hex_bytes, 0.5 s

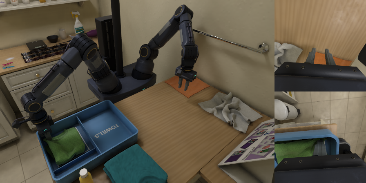R -431 694 544, 0 100 0, -60 0 80, 0. L 272 620 853, 0 100 1, -73 0 69, 30. Base. Camera 733, 0 61 79, 100 0 0

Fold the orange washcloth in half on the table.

72362D546800800800FFB800800800800800800BAC800800800
